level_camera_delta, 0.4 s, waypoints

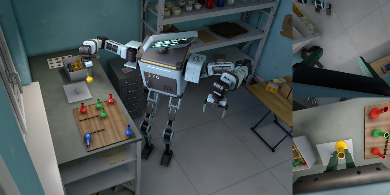R -413 1174 1702, 0 100 0, 47 0 -88, 21. L 461 1114 1212, 0 100 0, 93 0 -38, 110. Base. Camera 1376, 2 64 77, 100 -3 0

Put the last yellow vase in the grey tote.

R423498628500500500479 L500500500 B500500500
